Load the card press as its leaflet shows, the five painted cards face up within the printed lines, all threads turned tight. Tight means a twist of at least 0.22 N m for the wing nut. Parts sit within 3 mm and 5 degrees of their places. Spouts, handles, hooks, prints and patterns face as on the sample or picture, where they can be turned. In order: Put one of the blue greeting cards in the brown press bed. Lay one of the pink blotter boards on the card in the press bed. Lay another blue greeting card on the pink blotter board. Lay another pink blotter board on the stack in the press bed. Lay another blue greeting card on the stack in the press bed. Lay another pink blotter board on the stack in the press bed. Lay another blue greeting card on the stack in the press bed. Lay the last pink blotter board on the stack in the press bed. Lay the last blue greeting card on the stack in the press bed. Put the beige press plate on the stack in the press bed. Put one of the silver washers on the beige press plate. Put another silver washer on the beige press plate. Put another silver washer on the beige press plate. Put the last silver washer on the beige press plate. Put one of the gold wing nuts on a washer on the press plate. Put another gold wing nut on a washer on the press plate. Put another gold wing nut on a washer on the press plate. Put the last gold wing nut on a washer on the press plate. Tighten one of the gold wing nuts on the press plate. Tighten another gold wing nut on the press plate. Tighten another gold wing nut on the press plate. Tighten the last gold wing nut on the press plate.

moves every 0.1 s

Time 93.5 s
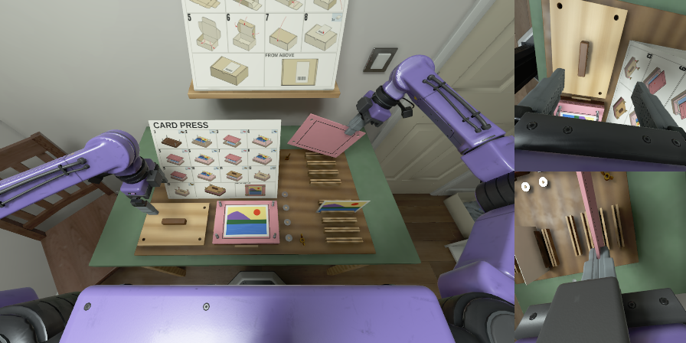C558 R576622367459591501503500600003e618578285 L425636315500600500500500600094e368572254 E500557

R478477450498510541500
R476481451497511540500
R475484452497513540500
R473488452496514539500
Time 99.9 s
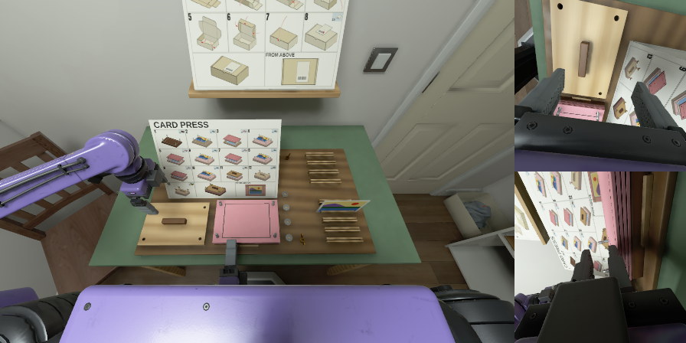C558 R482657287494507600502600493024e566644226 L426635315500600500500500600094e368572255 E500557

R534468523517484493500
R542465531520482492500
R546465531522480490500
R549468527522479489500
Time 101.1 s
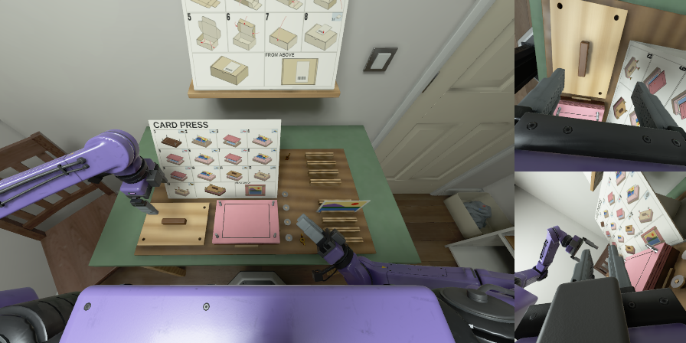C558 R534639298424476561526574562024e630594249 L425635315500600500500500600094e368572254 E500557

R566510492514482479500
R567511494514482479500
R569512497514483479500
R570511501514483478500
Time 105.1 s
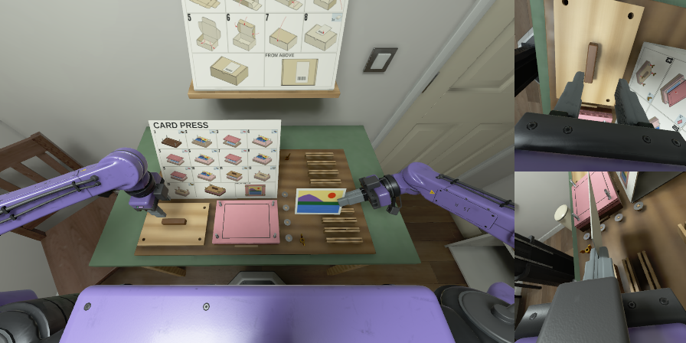C558 R562645315412546486508544589000e633581251 L427645309500600499500501600045e367573253 E500557

R432492496466508491500 L502514491
R433493495466509490500e490516529 L503514492500499500500
R434493495467509490500e488517531 L503514492
R435492495467509489500 L503514493
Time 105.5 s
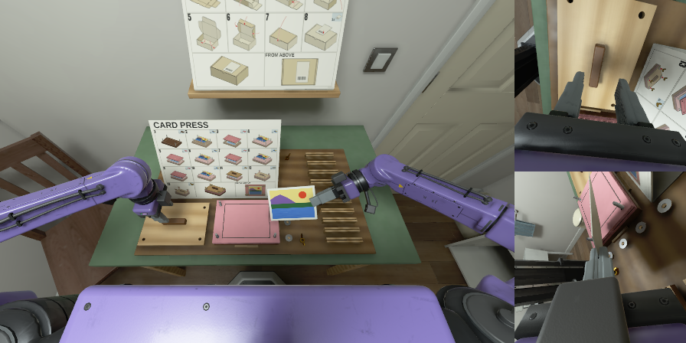C558 R540643313416548476522572565000e630585260 L428650307500600500499500600045e367574253 E500557

R435491494468509488500 L502514493
R435491492468510486500 L501515495
R436491490468510485500 L500516497
R437492488469510484500e471506544 L500516499
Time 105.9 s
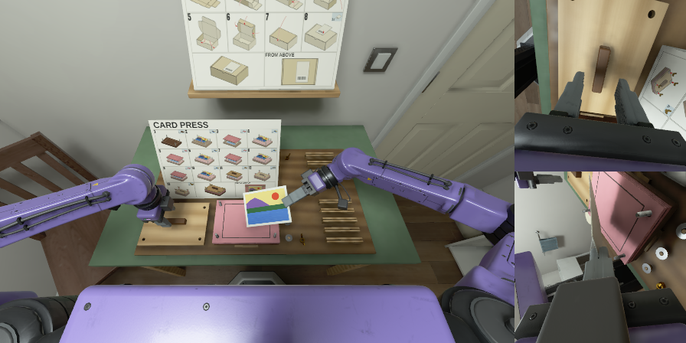C558 R518640311420550466540586532000e623589274 L428655305500600499499501600045e367575253 E500557

R440493487470509484500 L500515499
R450499488475508486500 L500512499
R462505491481506489500 L500509500
R477510494488504493500
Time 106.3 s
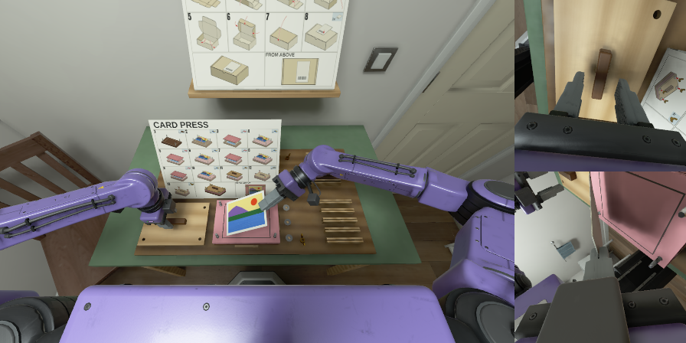C558 R502640307425552458555583504000e613590287 L429659305500600499499501600045e368576254 E500557

R489512497
R497509499
hold
hold
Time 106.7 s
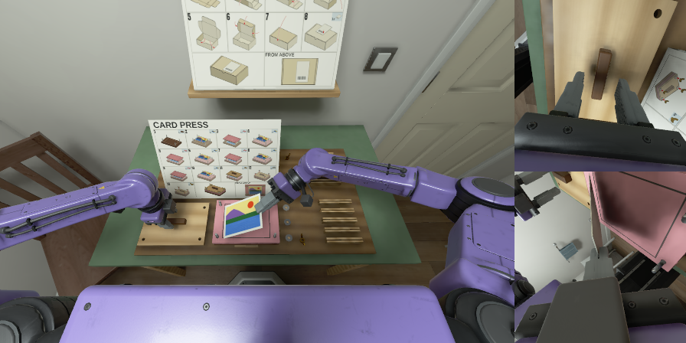C558 R500643306426552457557582501000e610591289 L428659305500600500499500600045e368576255 E500557

hold
R500500500501502499500
R500501501501503499500
R500503501502504500500
R500505501502503500500
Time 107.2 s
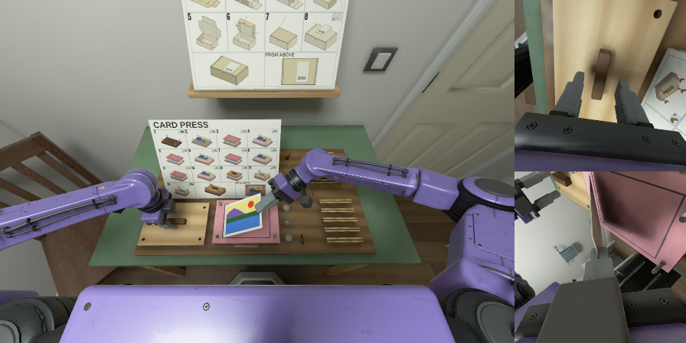C558 R500643307425553460557582500000e611590289 L428659305500600500499500600045e368576255 E500557

R499505501
R500505501
R500503500500501500500
R500502500500501500514
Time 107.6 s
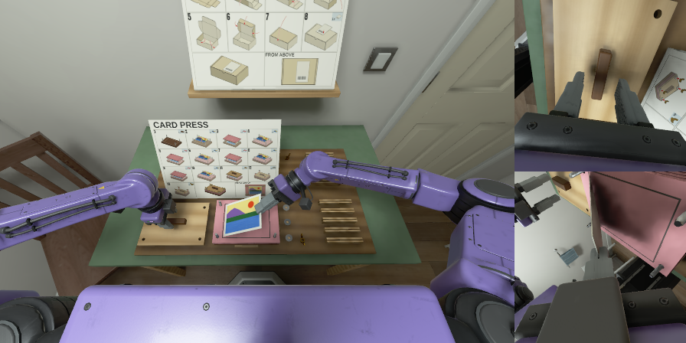C558 R500645307424553462557582500000e611591288 L428659305500600500499500600045e368576255 E500557

hold
hold
hold
R501501500
R505507500 L500502500
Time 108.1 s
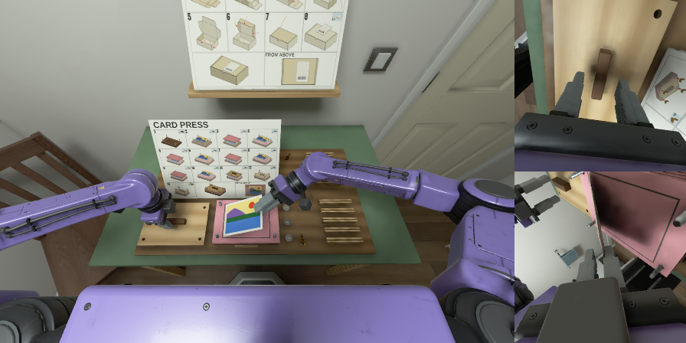C558 R500645307424553462557582500014e612591288 L428659305500600500499500600045e368576255 E500557

R510515500e503508494 L500504500
R513523500e504510492 L500507500
R515527500e503511492 L500510499
R514529500e501512493 L501512499
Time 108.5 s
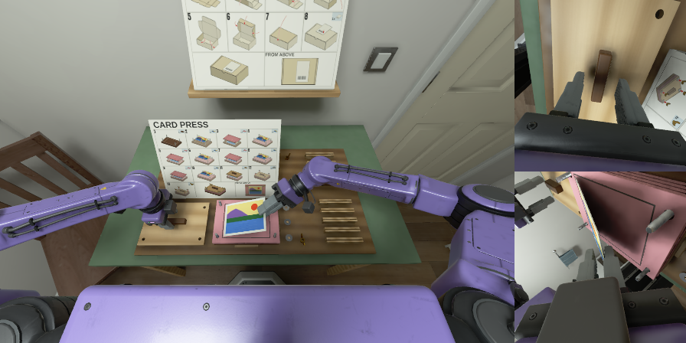C558 R504651307424553462557582500014e613593286 L428661305500600499499501600045e368576255 E500557

R513528500 L500514500501500500500
R518521500 L500514500
R525511500 L500513500
R532496500 L500510500
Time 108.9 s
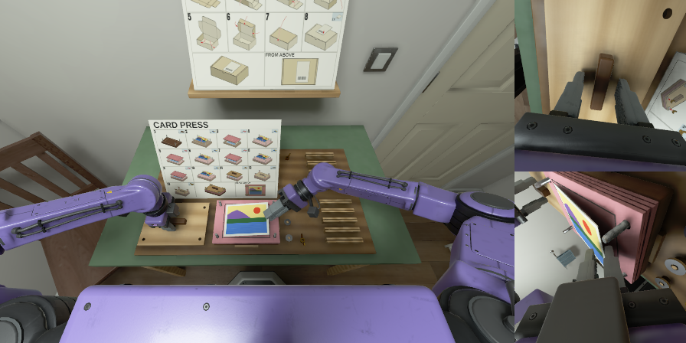C558 R510659307424553462557582500014e614596283 L428666305500600500499500600045e369577257 E500557

R533486501502498499520 L500507500
R527487506510489496500
R518496513518479493500e495490511
R511504519524472490500e485494521 L500501500
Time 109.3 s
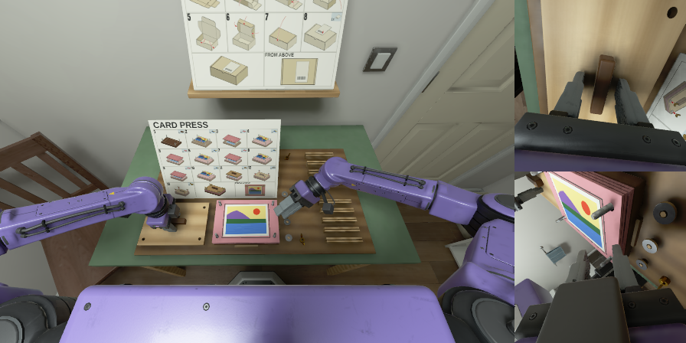C558 R519655309430559460559579513034e617591282 L428667305500600500499500600045e368577258 E500557

R508507522527469489500
R509507524528468489500
R509506524528468489500
R510506525528468489500
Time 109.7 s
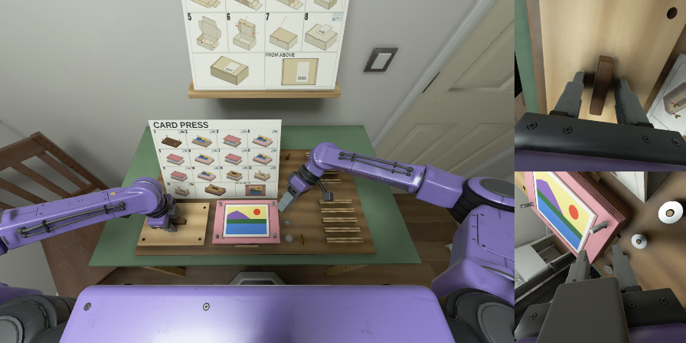C558 R522658316453579461555561557034e611589289 L428668305500600500499500600045e369577258 E500557

R509506526528468489500e483491518
R508506527528468489500e484495515
R508505527527468489500
R507505527527468489500
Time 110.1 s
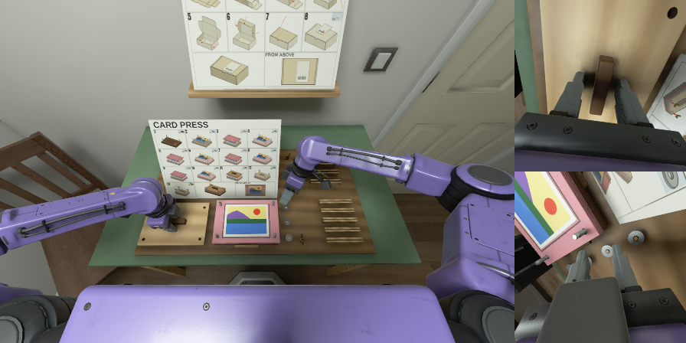C558 R525660325476594475533532589034e606586294 L429668305500600500499500600045e369577258 E500557

R507506527526469489500
R505510523522474491500
R504515519517480493500e494506503
R503523511511488496500e496512500
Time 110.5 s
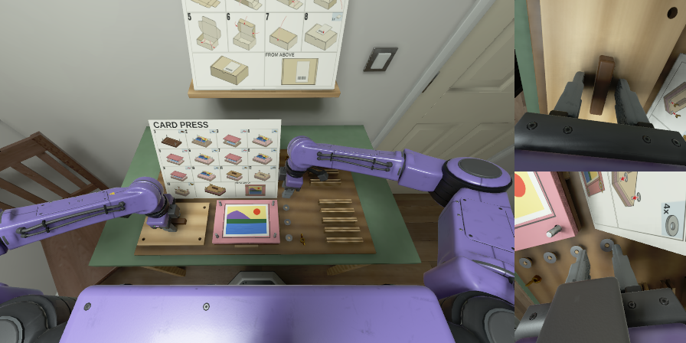C558 R527663333491600495505505600034e603585297 L429668305500600500499500600045e369577258 E500557

R501527506506494498500e496515499
R501525502
R500519500
R500511499
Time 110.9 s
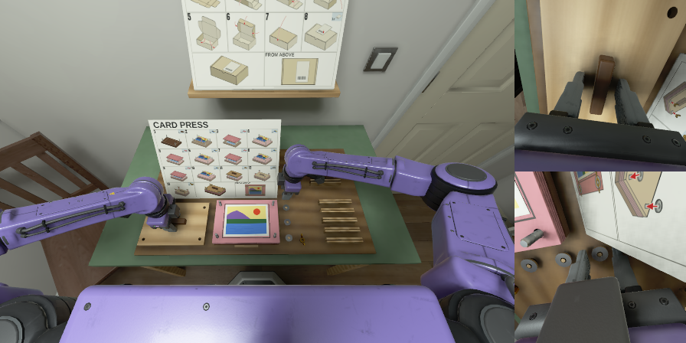C558 R527671334493600500499500600034e601590297 L428668305500600500499500600045e369577258 E500557

R500505500
hold
hold
hold
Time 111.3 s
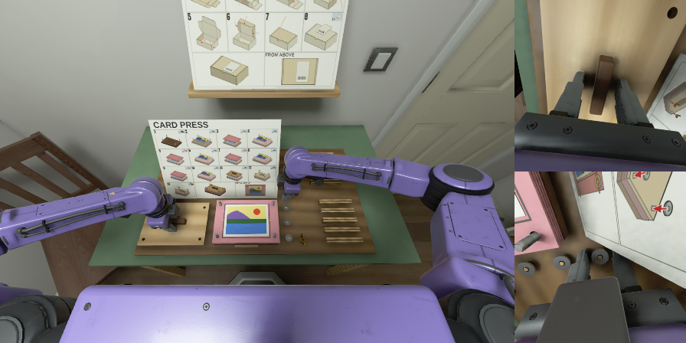C558 R527672334493600500499500600034e601590297 L428668305500600500499500600045e369577258 E500557

L500500500500500500460
L500500500500500500460
L500500500500500500473
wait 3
L500497500
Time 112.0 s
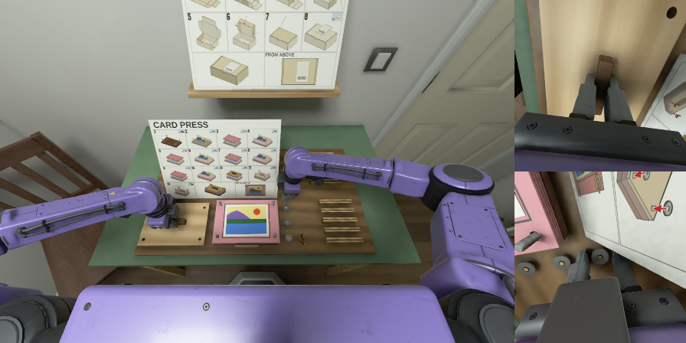C558 R527672334493600500500500600034e601590297 L428668305500600500499500600018e369577258 E500557

L500493500
L501484500
L502473500
L508465502
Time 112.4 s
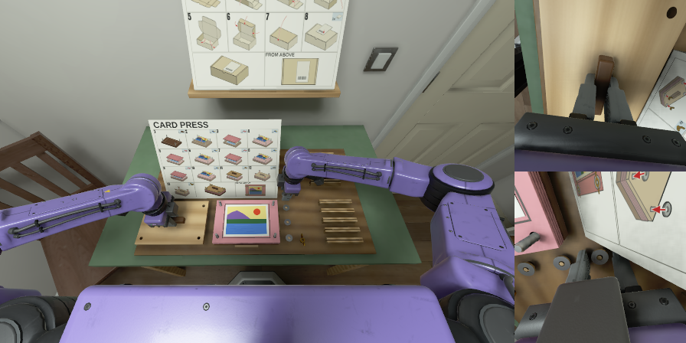C558 R527672334493600500500500600034e601590297 L429662305500600500499500600018e368576256 E500557

L519461505
L535465507
L551473509e517493548
L563482508e526494563
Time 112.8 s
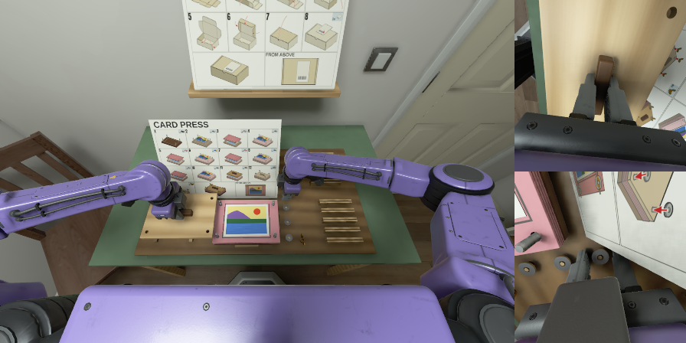C558 R527672334493600500500500600034e601590297 L441651308500600500499500600018e371573264 E500557

L570490505e536495569
L573495501e543496568
L574498497e550498564
L573500496e556500559
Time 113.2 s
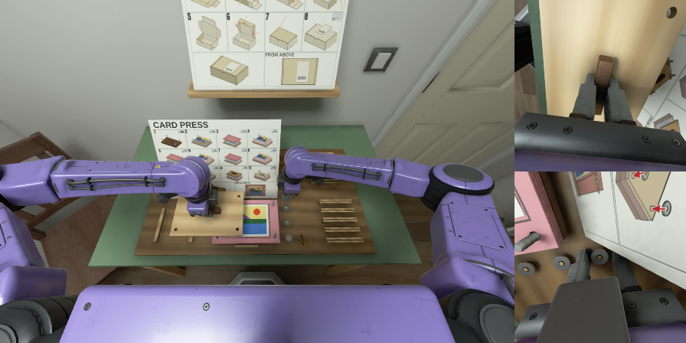C558 R527672334493600500500500600034e601590297 L464650308499600500499500600018e384572286 E500557

R500500499 L573500495e561501553
L568501495e560501544
L559502495e554502533
L544503496
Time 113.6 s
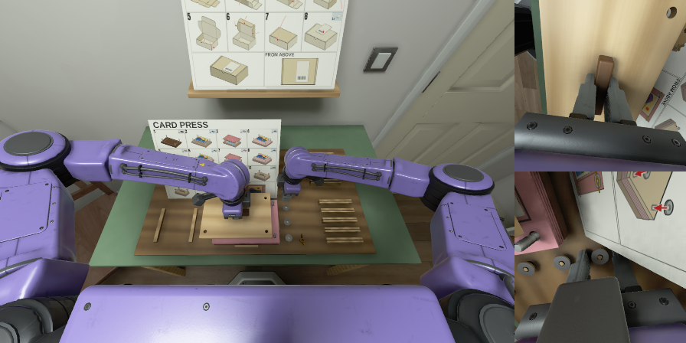C558 R527672334493600500500500600034e601590297 L486650307499600500499500600018e403572302 E500557

L527503497
L513503499
hold
hold
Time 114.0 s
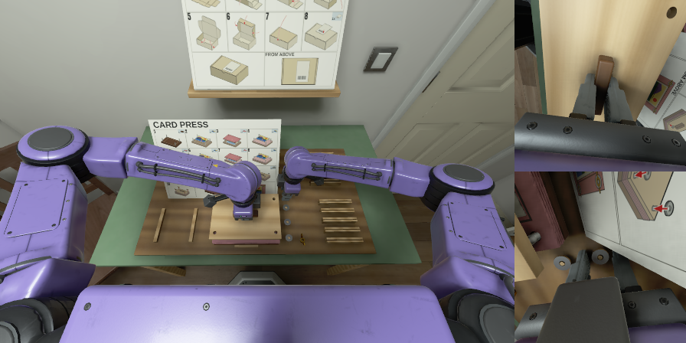C558 R527672334493600500500500600034e601590297 L491651306500600500499500600018e410573305 E500557

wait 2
L500500500
L500501500
L500503500
L500505500
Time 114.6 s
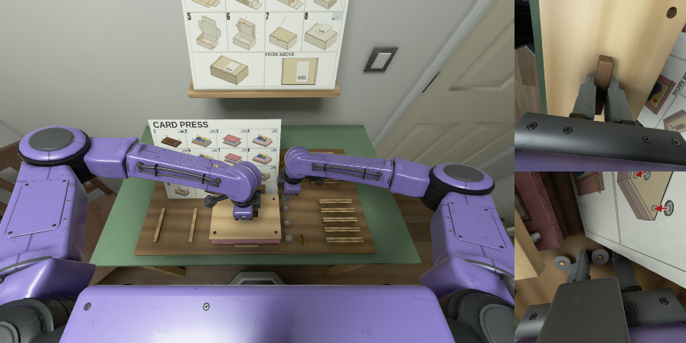C558 R527672334493600500500500600034e601590297 L491652306500600500499500600018e410573305 E500557

L500506500
L500506500
L500506500
L500507500
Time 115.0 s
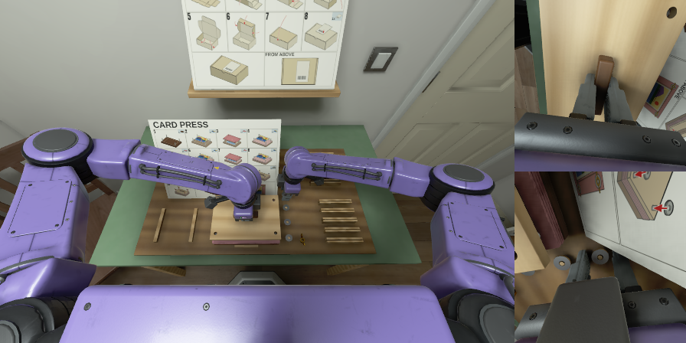C558 R527672334493600500500500600034e601590297 L491654306500600500499500600018e411574306 E500557

L500507500
L500507499
L500506499
L500506499e499508499
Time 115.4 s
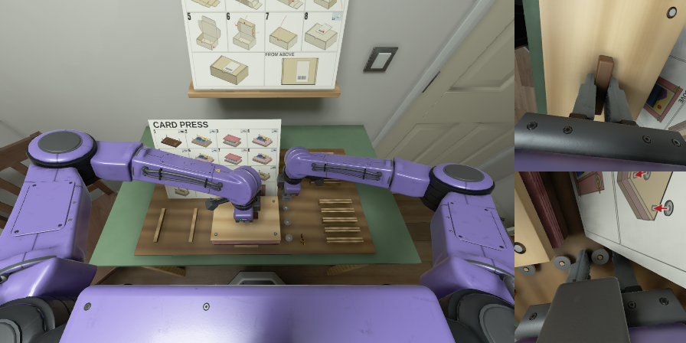C558 R527672334493600500500500600034e601590297 L491657306500600500499500600018e411576306 E500557

L500506500e499509499
L500507500e499508499
L500506500e500504500
L500505500
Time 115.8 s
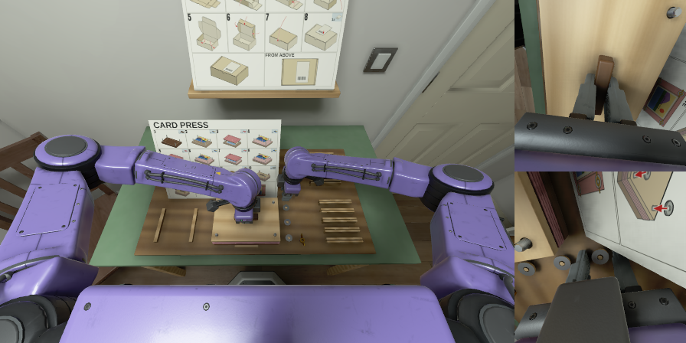C558 R527673334493600500500500600034e601590297 L491660306500600500499500600018e411579305 E500557

hold
L500501500
hold
hold
R500500500500500500466 L500500500500500500516
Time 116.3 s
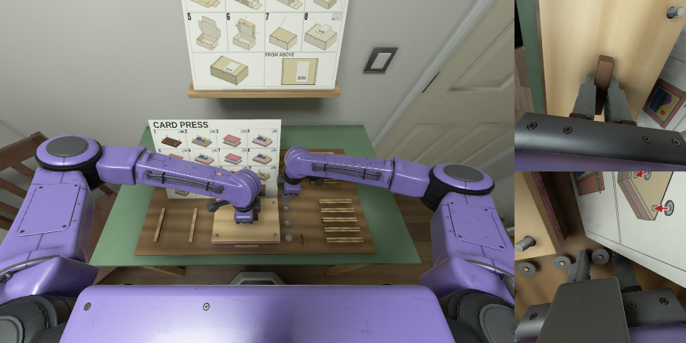C558 R527672334493600500500500600034e601590297 L491660307500600500499500600018e411579306 E500557

hold
hold
hold
R500499500 L500499499
R500495500 L500494499
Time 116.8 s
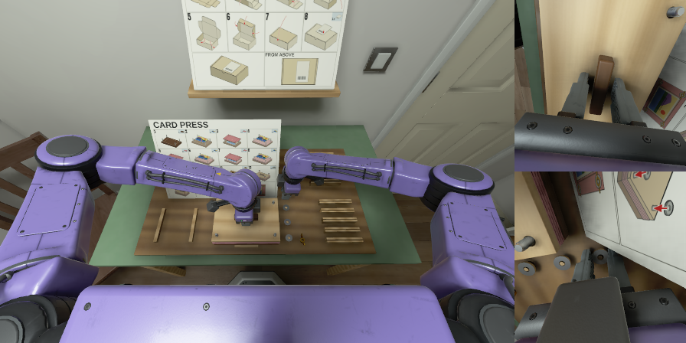C558 R527672334493600500500500600023e601590297 L491660306500600500499500600034e411579306 E500557

R500488500 L499487500
R499478499 L497478501
R496470495 L490473504500501501500
R489466488e502486502 L476475509500504502500e478485490
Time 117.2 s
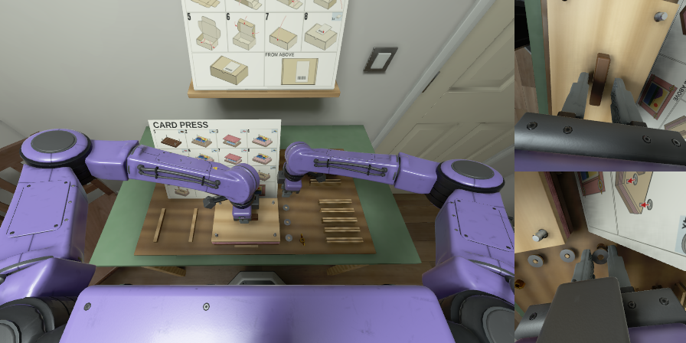C558 R526665334493600501500499600023e602587297 L489653307499600500500500600034e410575305 E500557

R481466480e498487504 L461481516500506502500e465490482
R474470472e492490507 L446488524500509502500e455495475
R470477468 L436492529499510502500e451498468
R474488471 L430492533498511502500e451499463
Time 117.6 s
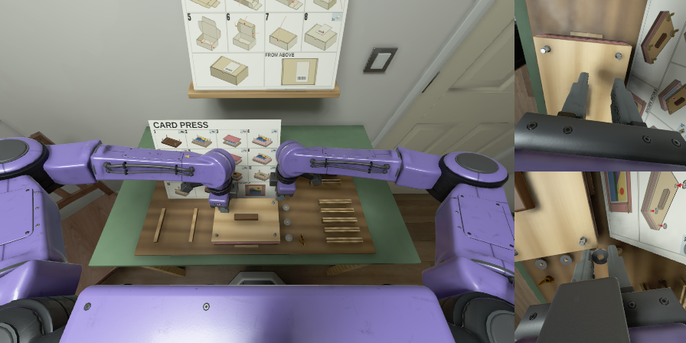C558 R518656325493600501500499600023e601583299 L472649315498600500510500600034e397572298 E500557

R481497478 L429490535498511501500e456497460
R490503487 L431487535497511501500e461499462
R496504494 L432485534497511500500
R499503498 L433482532496511499500
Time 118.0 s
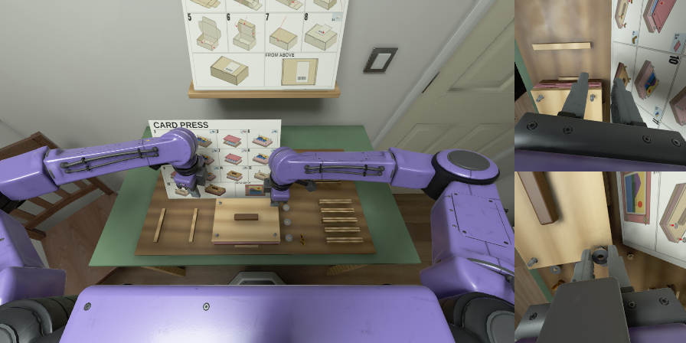C558 R515656320493600500500500600023e598583301 L449645327497600497523504597034e383572285 E500557

L433480529496511498500
L432478527497512497500
L431477526498512497500
L429478527499512497500e487499477
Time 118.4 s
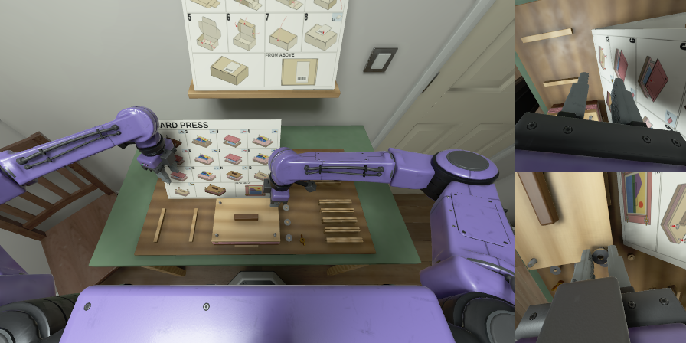C558 R515657320493600500500500600023e598584301 L426638336500600494536506593034e376570275 E500557

L430482529501512498500e491503484
L434488533503511499500
L442494533505510500500
L456500529505507501500
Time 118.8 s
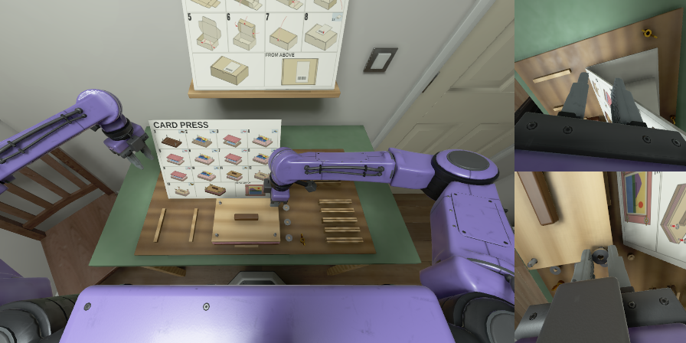C558 R515656320493600500500500600023e598583301 L405634346502600496547502588034e373571270 E500557

L472502523505505502500
L486502514
hold
R500500500
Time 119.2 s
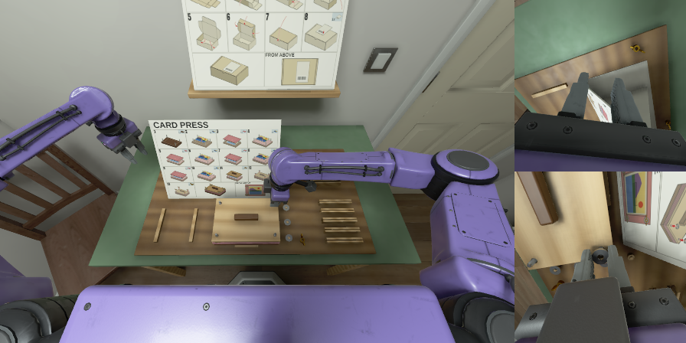C558 R515656320493600500500500600023e598583300 L399634351500600500550500587034e374571271 E500557

hold
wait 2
R500501501
R500503501
R500505500
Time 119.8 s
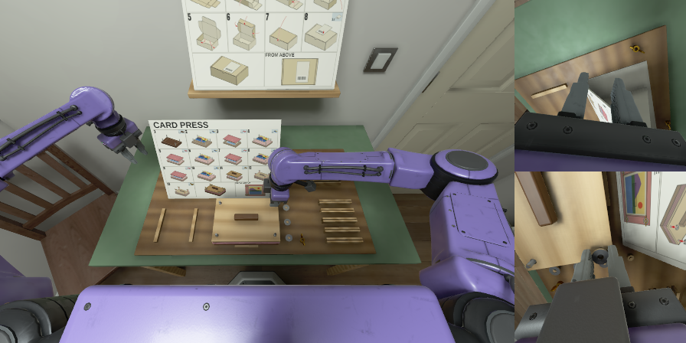C558 R514657321493600500500500600023e598584301 L399634351500600500550500587034e374571271 E500557

R500506500
R500507500
R500507500
R500507500
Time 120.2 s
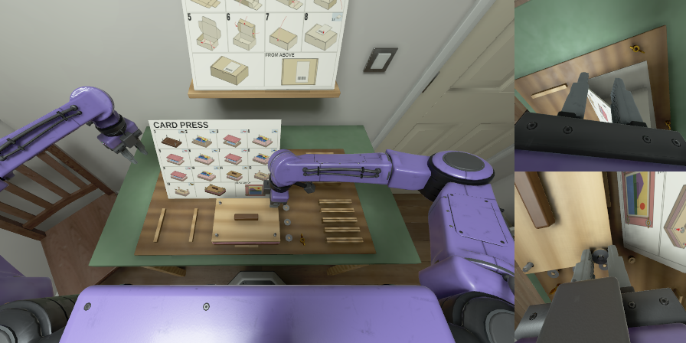C558 R514659321493600500500500600023e597585301 L399634351500600500550500587034e374571271 E500557

R500506500
hold
hold
hold
R501500500500500500510
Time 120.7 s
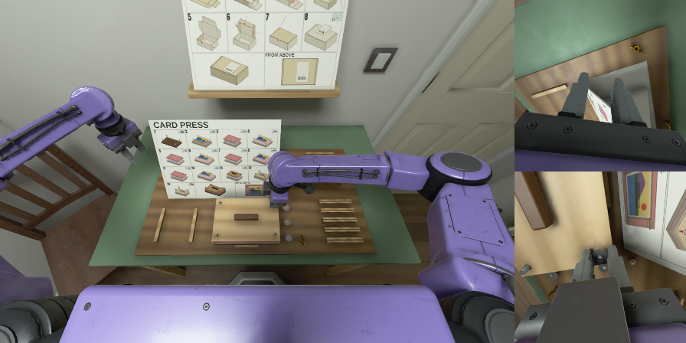C558 R514661321493600500500500600023e597585301 L399634351500600500550500587034e374571271 E500557

R501500500500500500509
hold
hold
hold
R500497499
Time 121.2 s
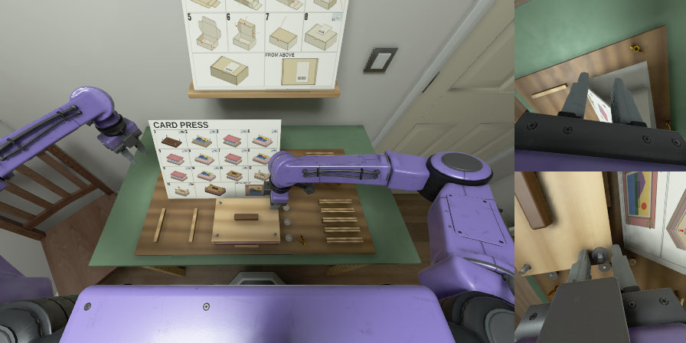C558 R515661321493600500500500600032e597585301 L399634351500600500550500587034e374571271 E500557

R500493499
R503489500
R509488500500500499503
R519495500500500497500e511496494
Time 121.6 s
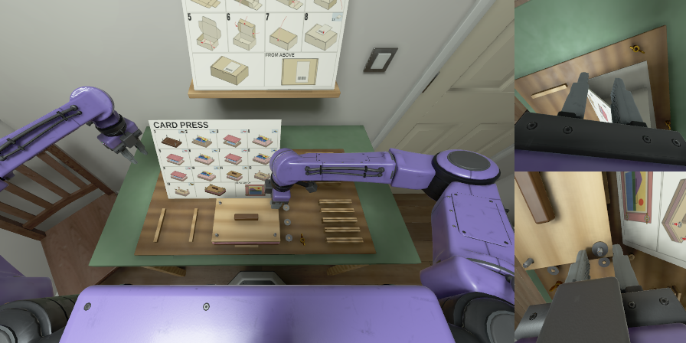C558 R516657321494600500500500600035e598583300 L399634351500600500550500587034e374571271 E500557

R529506499500500495500e514500491
R532519500500500495500e515506489
R528528500500500495500e511509491
R519532500e504514494
